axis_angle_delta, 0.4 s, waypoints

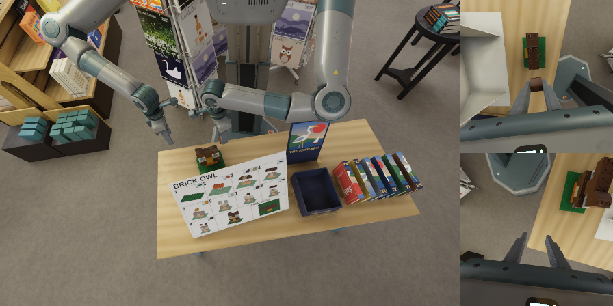R 404 -320 128, 0 0 -100, 90 43 0, 49. L 414 -68 176, 0 1 -100, -85 -53 -1, 31. Base. Camera 863 59 910, -46 -10 -88, -12 99 -5

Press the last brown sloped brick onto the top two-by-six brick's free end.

right position: 0.0 0.0 0.0
left position: 2.7 -4.0 -1.0; rotation: -0.10 0.00 -1.00 6.7; gripper: 2.1
base: 0.0 0.0 0.0
